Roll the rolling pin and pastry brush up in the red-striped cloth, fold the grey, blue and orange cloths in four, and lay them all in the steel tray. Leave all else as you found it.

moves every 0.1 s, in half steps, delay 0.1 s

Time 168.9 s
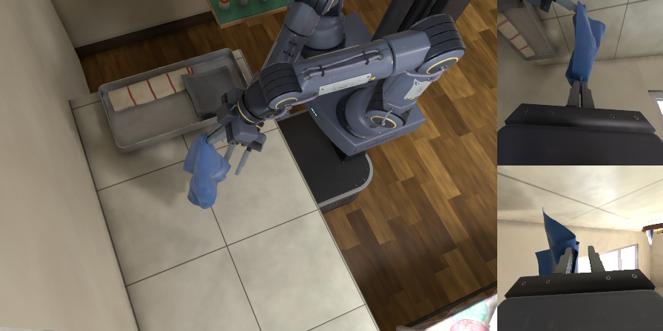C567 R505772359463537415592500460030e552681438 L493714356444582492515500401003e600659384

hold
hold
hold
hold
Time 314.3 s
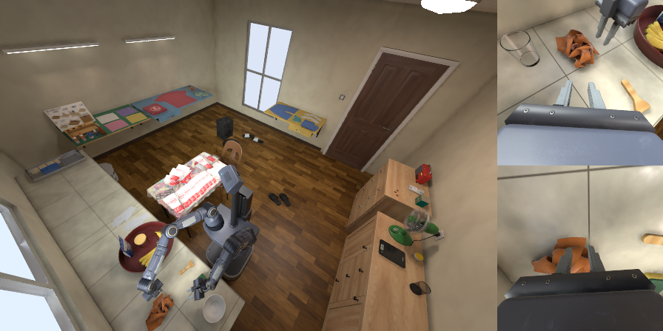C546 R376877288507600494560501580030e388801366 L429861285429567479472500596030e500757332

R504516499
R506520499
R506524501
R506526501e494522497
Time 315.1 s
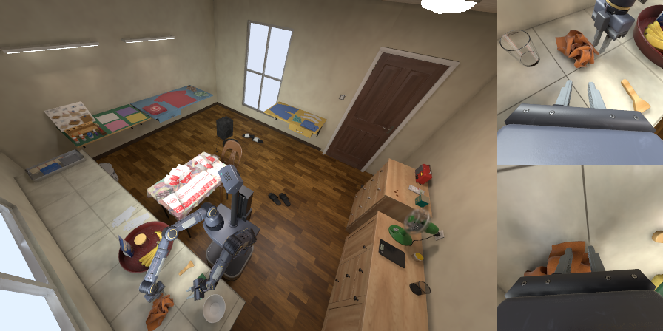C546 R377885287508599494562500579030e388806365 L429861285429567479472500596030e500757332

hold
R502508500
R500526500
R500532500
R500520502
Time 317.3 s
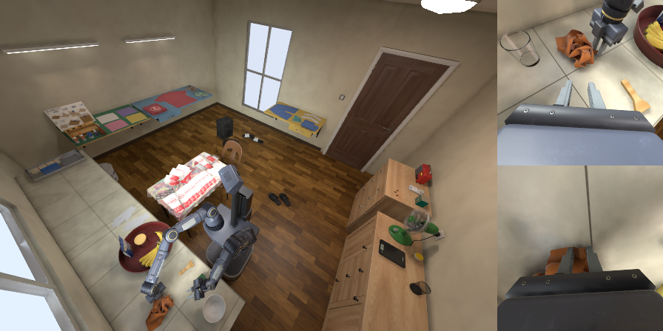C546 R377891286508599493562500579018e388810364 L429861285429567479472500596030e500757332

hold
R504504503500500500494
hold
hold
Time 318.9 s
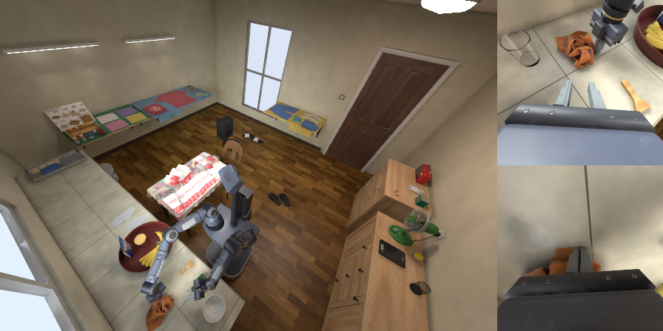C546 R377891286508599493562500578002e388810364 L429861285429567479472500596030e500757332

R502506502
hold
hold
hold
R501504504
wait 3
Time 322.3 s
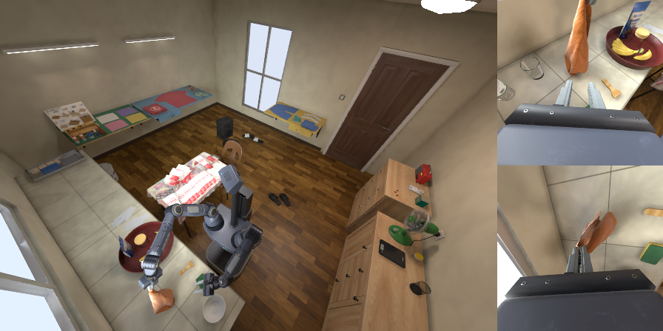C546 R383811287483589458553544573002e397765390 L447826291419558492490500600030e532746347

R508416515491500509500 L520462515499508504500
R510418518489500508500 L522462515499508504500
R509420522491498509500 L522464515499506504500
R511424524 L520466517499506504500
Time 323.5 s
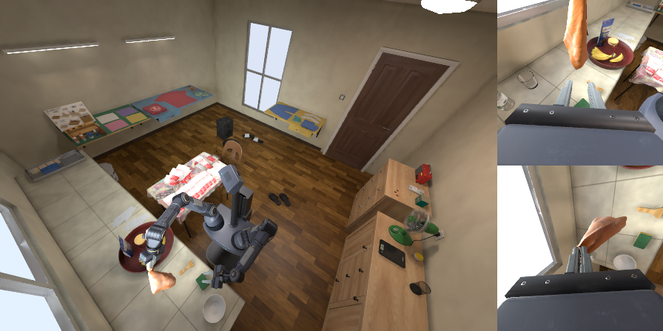C546 R391766304479584451547553570002e408753402 L458806301414552505506499600030e555747356

R522444546 L517476523499508504500
R512466528 L510486514
L503494505
hold
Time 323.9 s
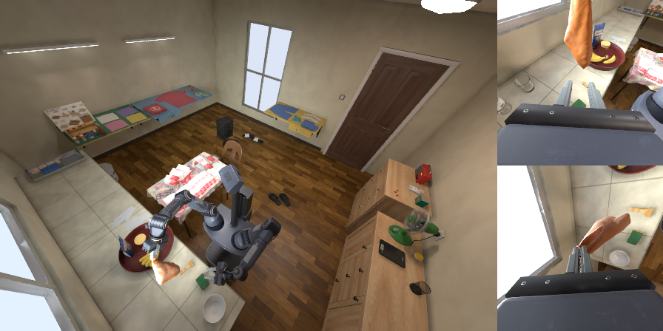C546 R394756312479584451547553571002e410752404 L461802304414550508510500600030e558748358

hold
hold
hold
R501500504
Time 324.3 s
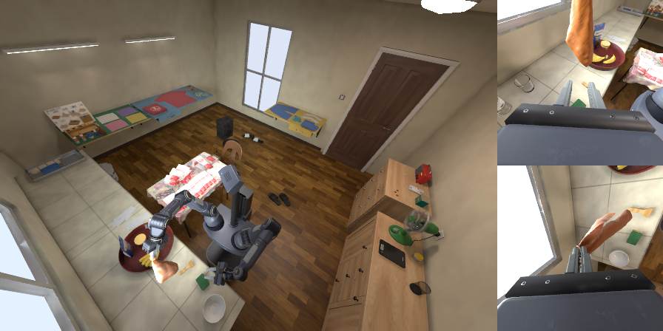C546 R394757311479585451547553571002e410752404 L461802304414550509510500600030e558748358

L501498504
R501498504
hold
L500498502
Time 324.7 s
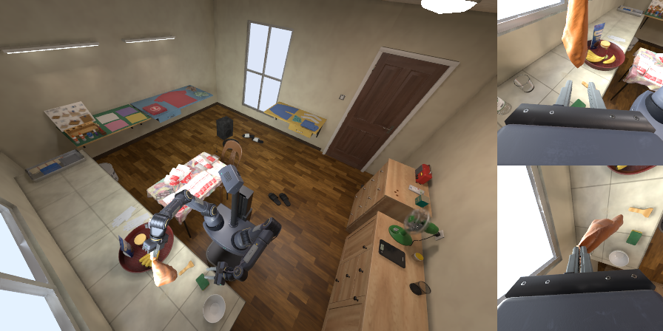C546 R394757312479585451547553571002e410752405 L461802305414550509510500600030e559749358

hold
hold
hold
hold
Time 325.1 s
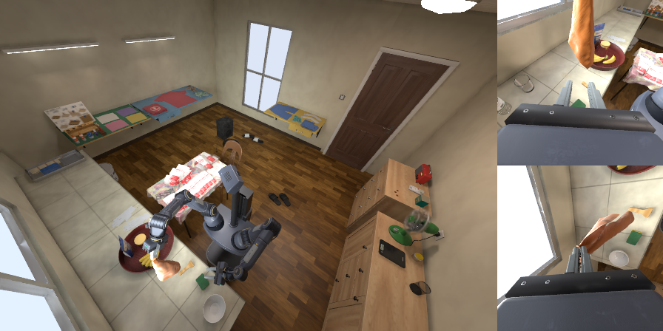C546 R394757312479585451547553571002e410752405 L461801304414550509510500600030e559749358

hold
hold
hold
hold
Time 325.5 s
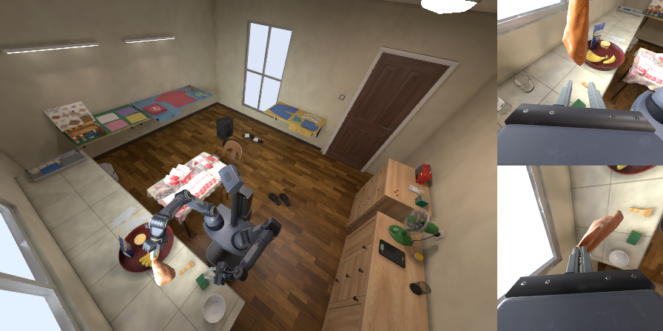C546 R394757312479585451547553571002e410752405 L461801304414550509510500600030e559749358

hold
hold
hold
hold
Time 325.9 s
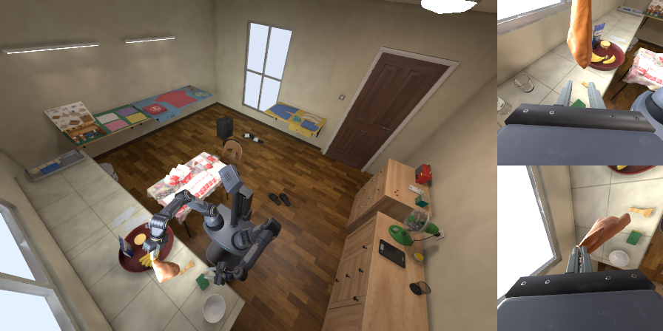C546 R394757312479585451547553571002e410752405 L461801304414550509510500600030e559749358

hold
hold
hold
hold
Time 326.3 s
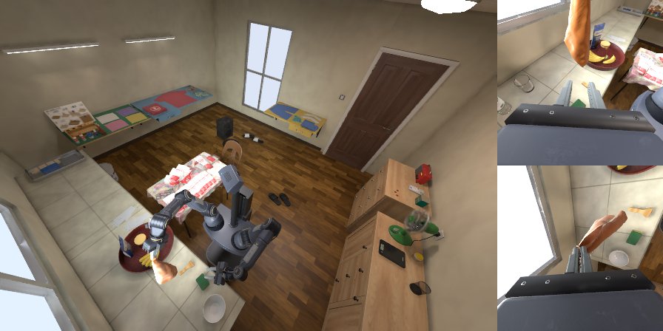C546 R394757312479585451547553571002e410752405 L461801304414550509510500600030e559749358

hold
hold
hold
hold
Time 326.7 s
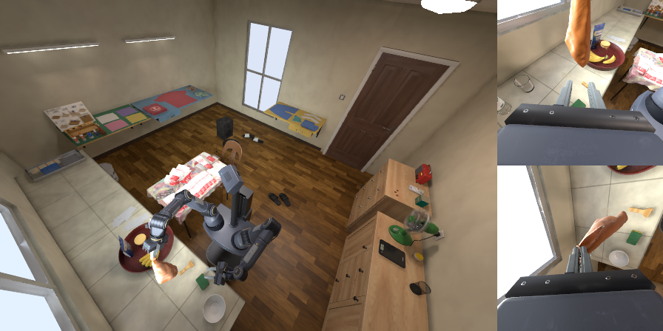C546 R394757312479585451547553571002e410752405 L461801304414550509510500600030e559749358

hold
hold
hold
hold
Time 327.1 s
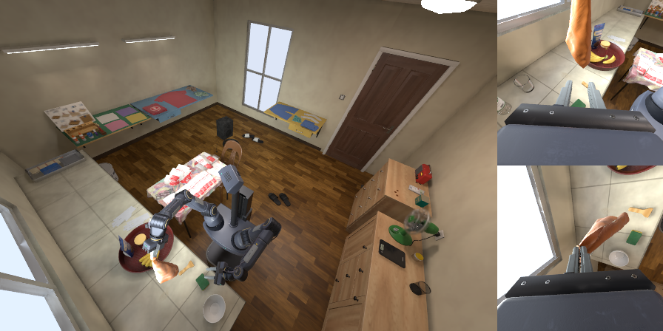C546 R394757312479585451547553571002e410752405 L461801304414550509510500600030e559749358

hold
hold
hold
hold
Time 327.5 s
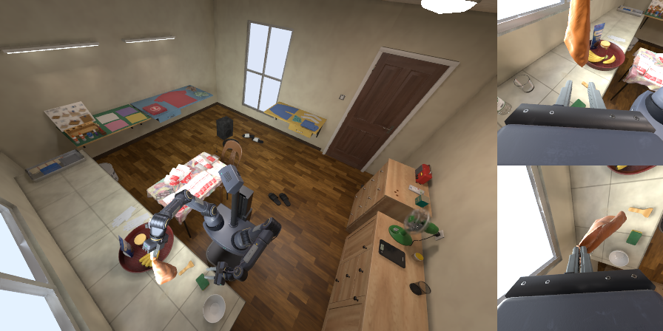C546 R394757312479585451547553571002e410752405 L461801304414550509510500600030e559749358

hold
hold
hold
hold
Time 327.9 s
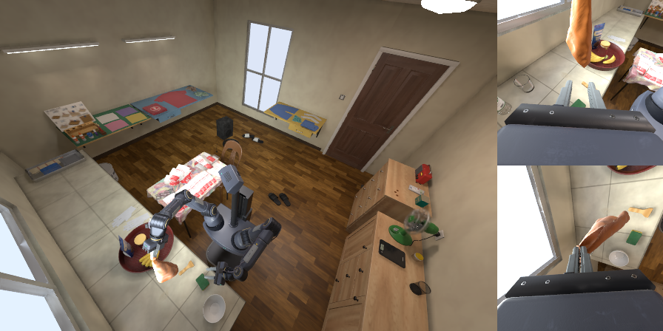C546 R394757312479585451547553571002e410752405 L461801304414550509510500600030e559749358

hold
hold
hold
hold
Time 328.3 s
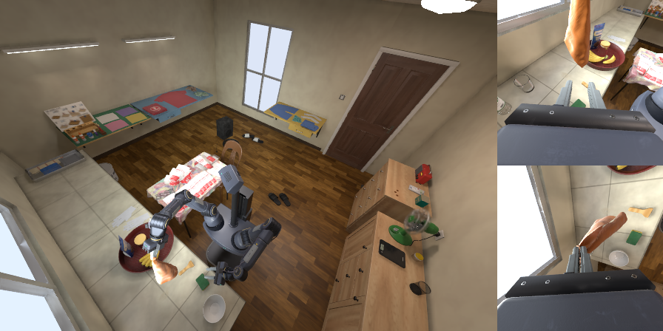C546 R394757312479585451547553571002e410752405 L461801304414550509510500600030e559749358

hold
hold
hold
hold
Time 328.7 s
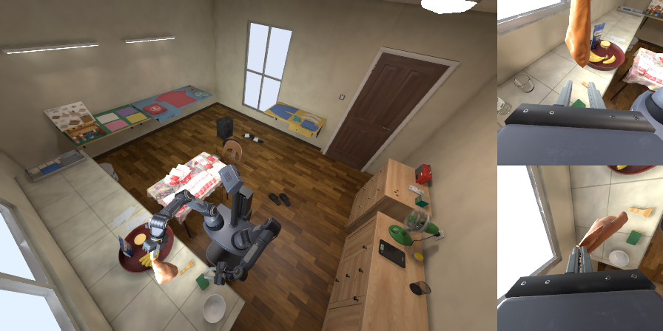C546 R394757312479585451547553571002e410752405 L461801304414550509510500600030e559749358

hold
hold
hold
hold
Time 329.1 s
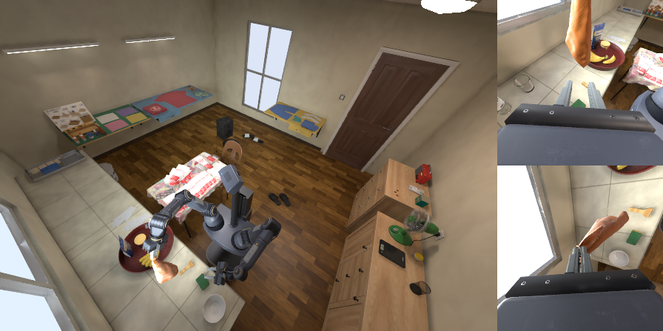C546 R394757312479585451547553571002e410752405 L461801304414550509510500600030e559749358

hold
hold
hold
hold
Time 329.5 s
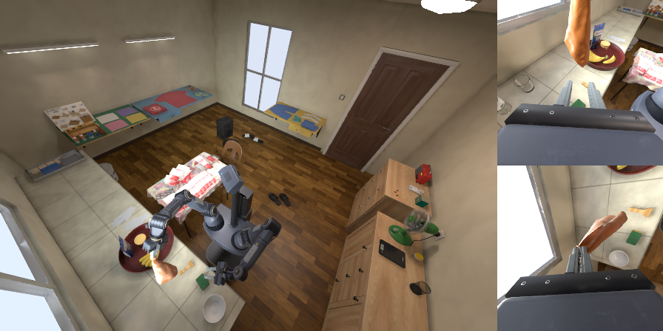C546 R394757312479585451547553571002e410752405 L461801304414550509510500600030e559749358

hold
hold
hold
hold
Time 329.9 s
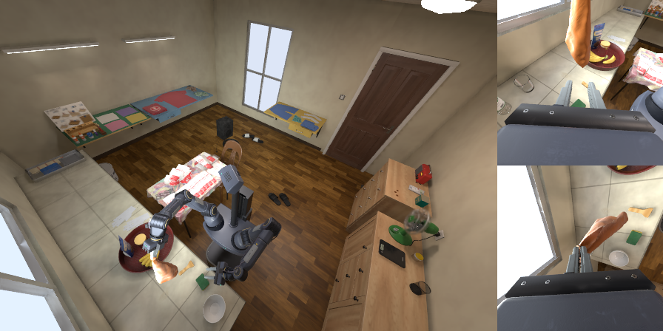C546 R394757312479585451547553571002e410752405 L461801304414550509510500600030e559749358

hold
hold
B497502500
B494505499
B491508499
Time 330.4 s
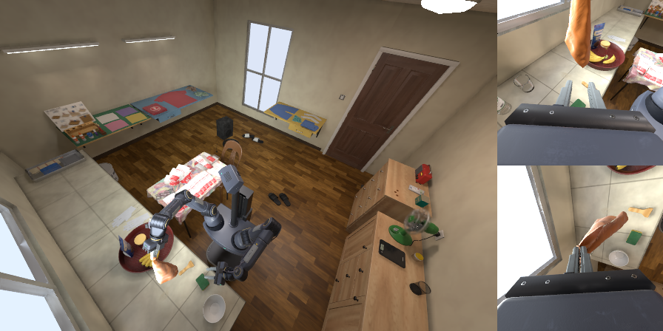C546 R395757312480585451547553571002e411752405 L462802305414550509510500600030e560749358

B488511499
B485514499
B482516498
B479518498
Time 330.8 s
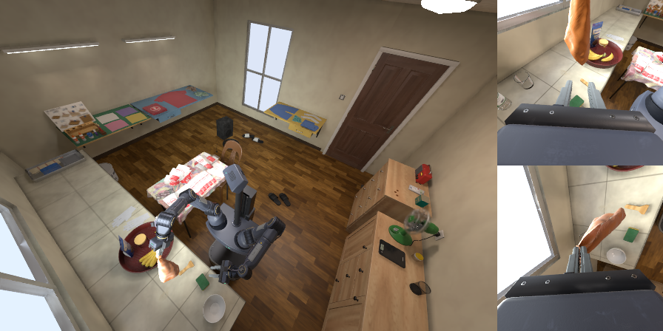C546 R403757315479585451547553571002e419752408 L470801307414550509510500599030e568749360

B476521498
B473523497
B470526497
B467529497
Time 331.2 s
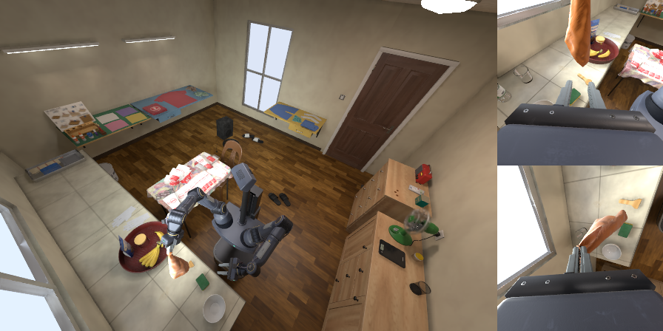C546 R417757320479585451548553570002e434752413 L484802312414550510511500599030e582749364

B466530497
B463533496
B460535496
B457537496
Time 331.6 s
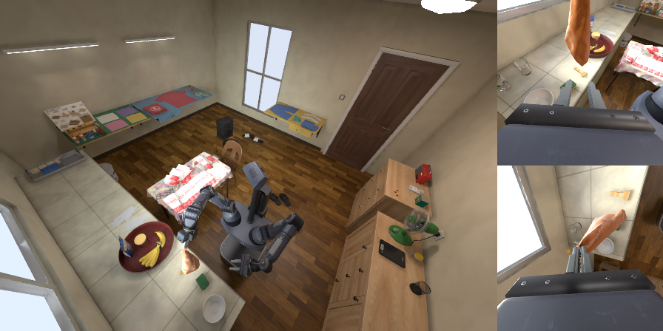C546 R436757326478585451549553570002e455752420 L503802318414550511512500599030e602749369

B457538496
B454541495
B453542495
B450544495
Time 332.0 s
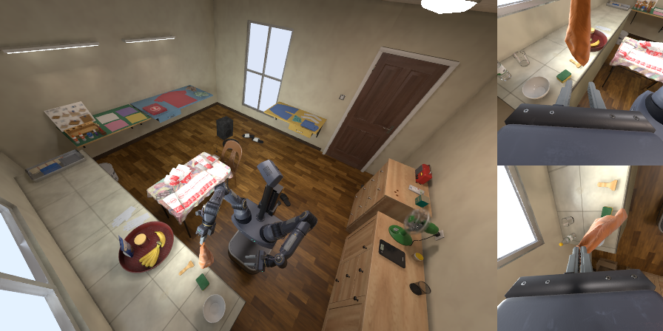C546 R460757334478585452550553569002e480752427 L527802325414550512513500599030e627749375

B449545495
B448546495
B447546495
B445548495
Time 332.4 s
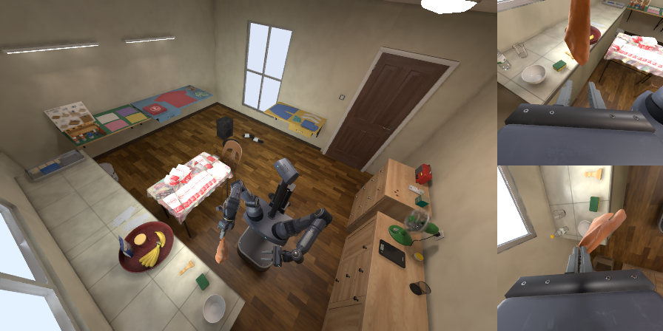C546 R488757343477585452551553568002e510752436 L555802333414550513515500599030e656749381

B445548495
B445549494
B444550494
B444549494
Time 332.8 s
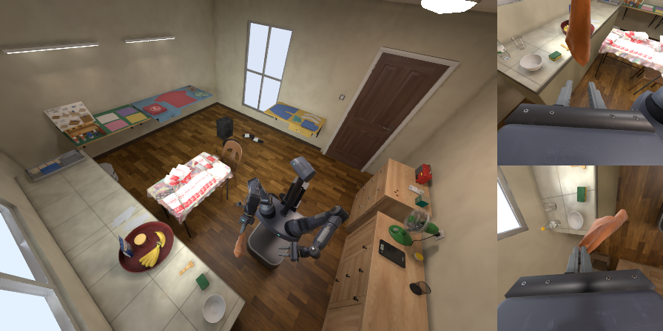C546 R519757352476585452552553567002e541752444 L585801341415550515517500599030e686749387

B444549495
B443550495
B442551494
B444549494
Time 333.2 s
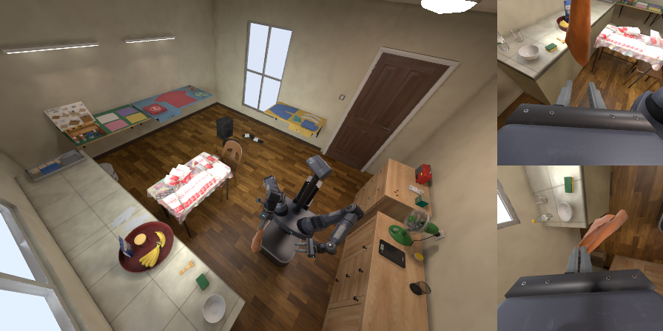C546 R550757361475585453553553566002e574752453 L616801348415550516518500598030e718749393

B445549495
B446548495
B446548495
B447546495
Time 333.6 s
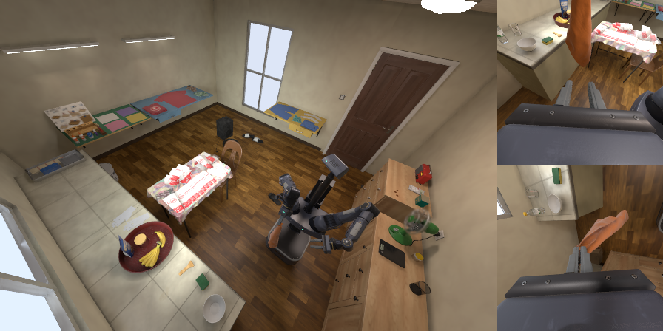C546 R580757369475585453554553566002e605752460 L646801355415550517520500598030e748749398

B447546495
B450544495
B452543495
B454541495
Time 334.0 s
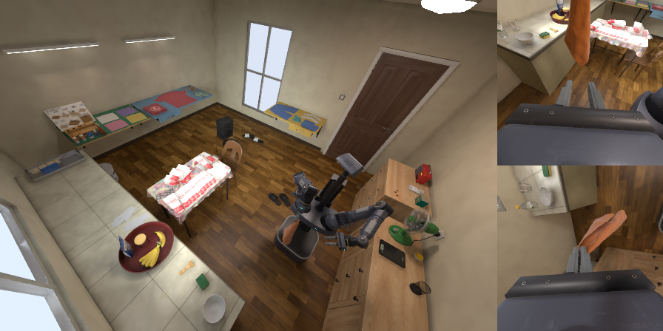C546 R608757376474584453555553565002e634752466 L674801361415550519521500598030e776749402

B455539495
B456539496
B458537496
B460535496
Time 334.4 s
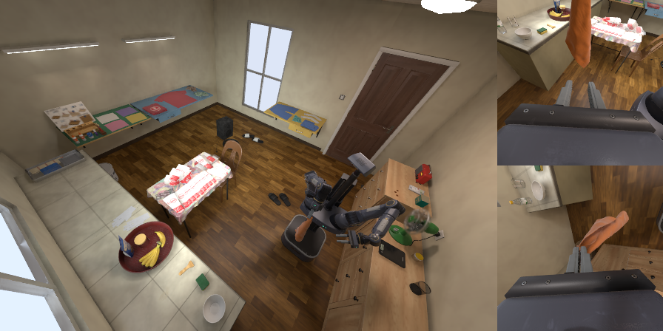C546 R635757382473585454556553564002e660752472 L700801366416550520523500597030e801749406

B464531496
B466530497
B468528497
B470526497
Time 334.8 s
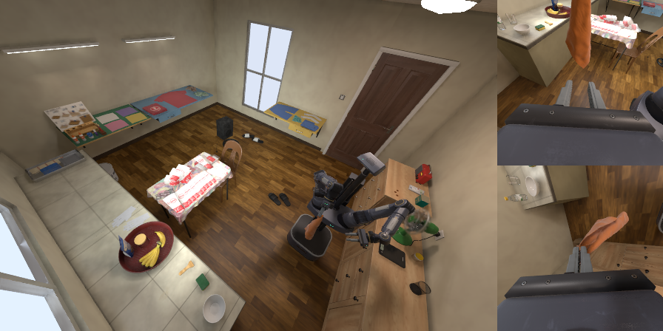C546 R651757385473585454557553563002e679752475 L716802369416550521524500597030e820749408

B474523497
B477521498
B480518498
B482515498
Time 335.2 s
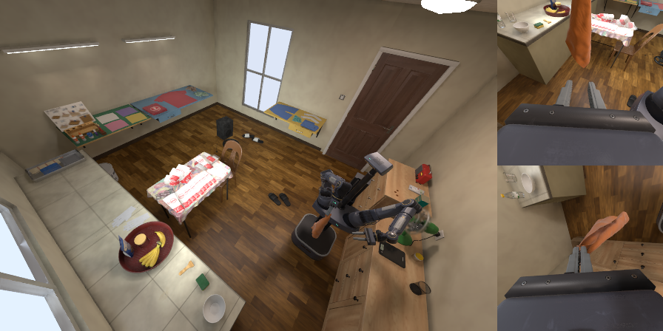C546 R664757388472585454557553563002e693752478 L729801371416550521524500597030e833749409

B485513499
B488510499
B492507499
B495504500
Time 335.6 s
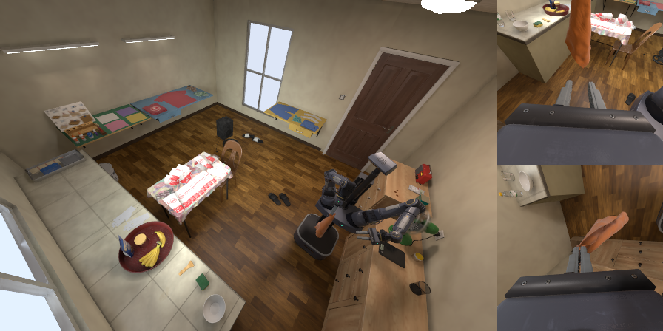C546 R671757390472585454557553563002e700752479 L736801372416550522525500597030e840749410

hold
B496499498
B491497496
B483495493
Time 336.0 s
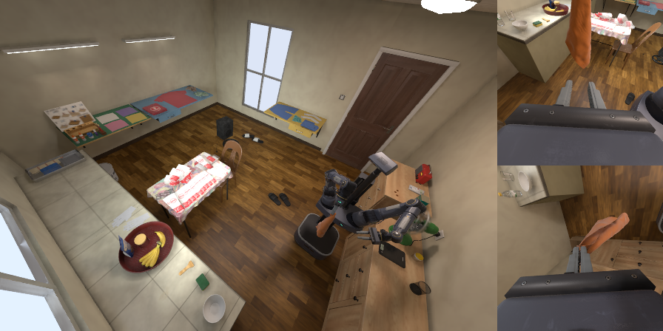C546 R671757391472585455558552563002e702752482 L736802374416550522525500597030e841749412

B476493490
B470491488
B463489485
B458487483
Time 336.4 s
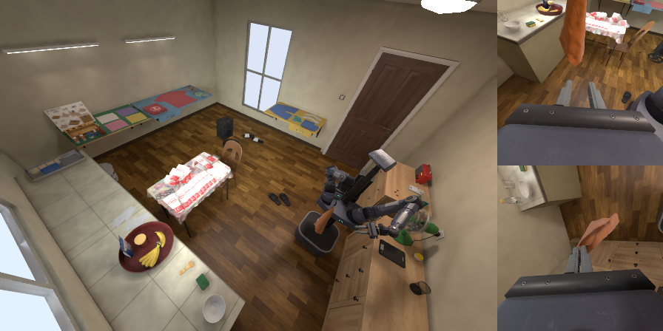C546 R674757408470585456560553560002e708752497 L739801388417550525529500596030e845749422

B452485481
B447484479
B442483476
B440483476
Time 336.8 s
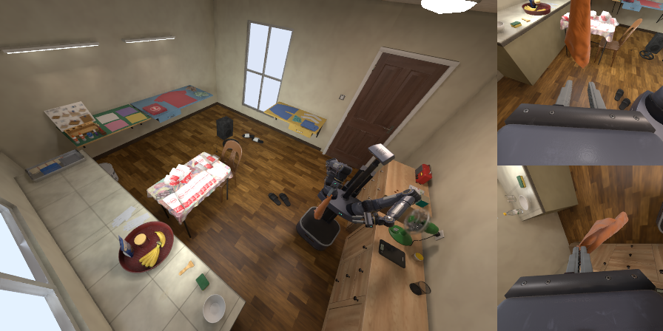C546 R681757437467584457563553556002e719752523 L743801413419550530535500594030e852749439

B436482474
B435481473
B431480472
B430480472
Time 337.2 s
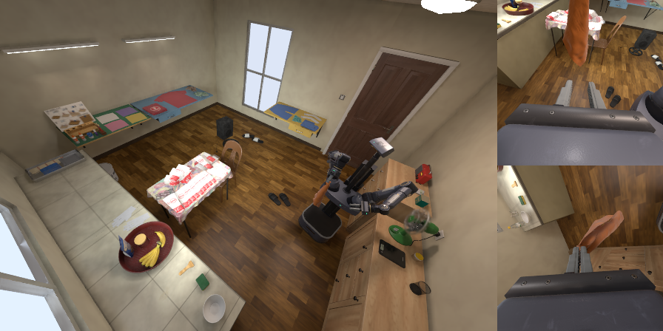C546 R693757477464585461568553550002e737752555 L753801447422550538543500590030e862749461

B431480472
B432480472
B433481473
R502498502 B436482474
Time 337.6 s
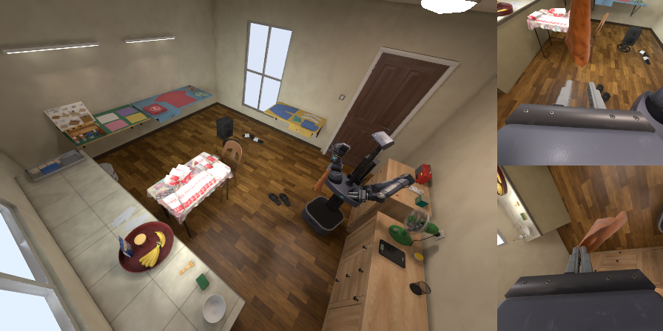C546 R705757508461584463572553545002e757752586 L763801474425550543550500587030e874749482

B436481474
B441482476
B445484478
B450485480
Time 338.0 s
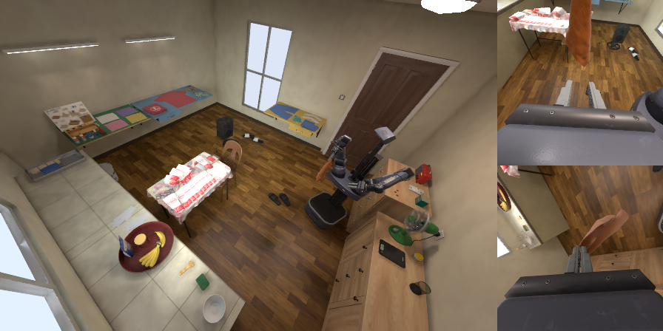C546 R721757542458584467575553539002e778752613 L777801503429550549557500582030e886749501

B455487482
B459488484
B465490486
B473491489
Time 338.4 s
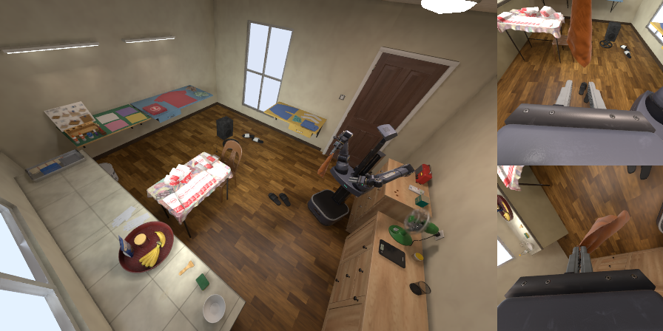C546 R732757559457584468577553536002e793752630 L785801518431550552560500580030e896749512

B479493491
B486495494
B493498497
B498498498
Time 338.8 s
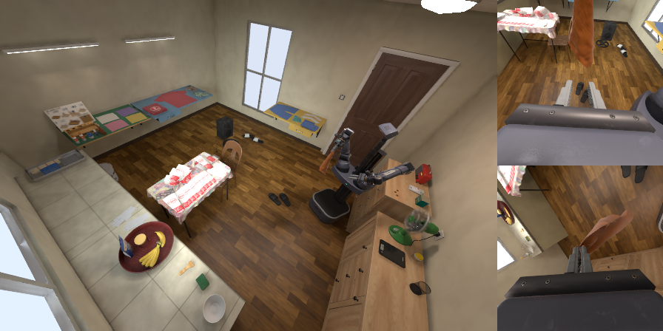C546 R736757566456584469578553534002e799752636 L789801524432550553562500579030e899749517

B501493497
B503485493
B504477489
B504469486
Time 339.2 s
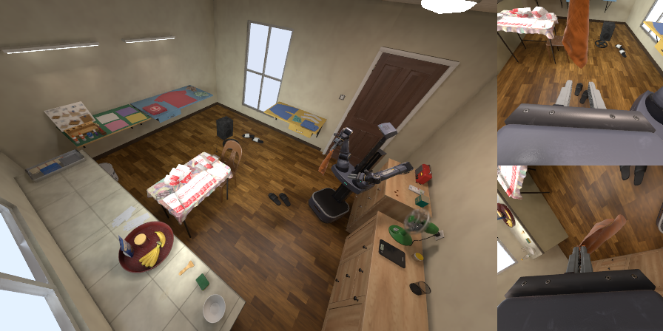C546 R732757573455585471578553533002e796752642 L784801530433550555563500577030e894749521

B505463483
B506456479
B507451477
B508447475
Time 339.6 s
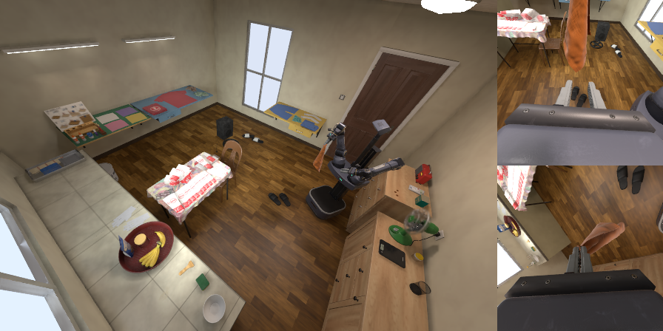C546 R721757598454585473580553528002e790752663 L770802552436550559568500574030e880749536

B508441472
B508436470
L501498506 B508434469
B509432468
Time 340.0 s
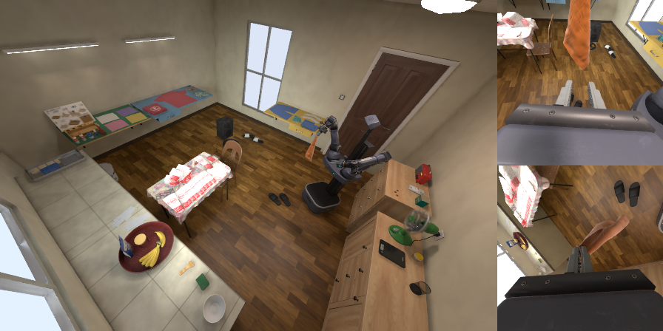C546 R707757635452585477582553521002e782752693 L752801584442550564574500567030e860749558

B509429466
B509430467
B509428466
B509430467
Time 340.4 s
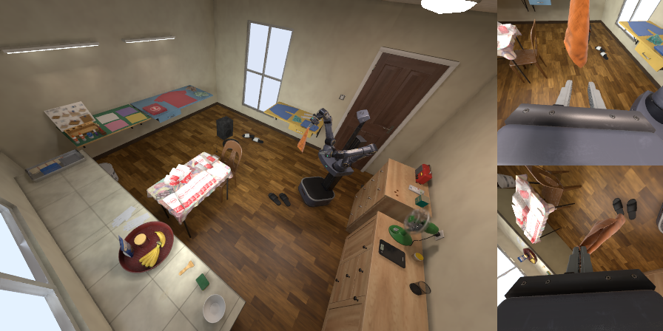C546 R696757678450585482584553512002e776752729 L735802624449550570581500559030e840749587

B509433468
B509434469
B508438471
B508442473
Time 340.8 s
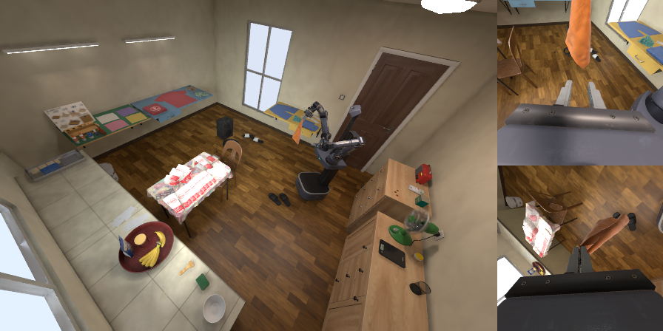C546 R689757724448585488585553504002e774752762 L722802665456550575586500551030e825749614

B508446474
B507453478
B505459481
B504465484
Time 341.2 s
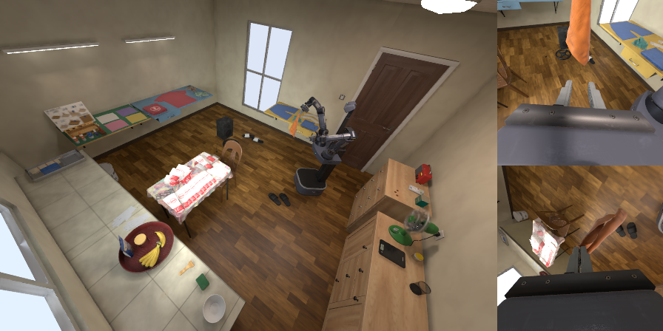C546 R687757753447585491585553498002e774752787 L717802693461550578589500545030e815749636

B504472486
B504479490
B503486493
B501494497
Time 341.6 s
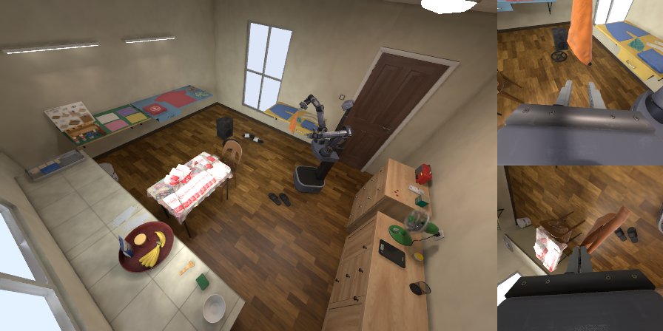C546 R686757765447585492585553496002e775752799 L715802704463550578591500542030e810749647

B502498499
B506498500
B511496499
B516494499
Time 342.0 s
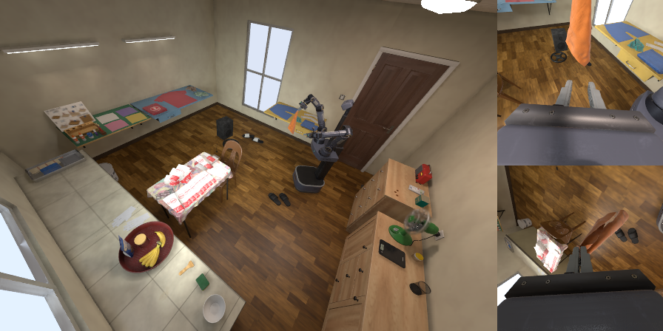C546 R685757766447584493585553496002e773752800 L713801704463550579591500542030e808749648

B522492499
B526491498
B531489497
B536488497
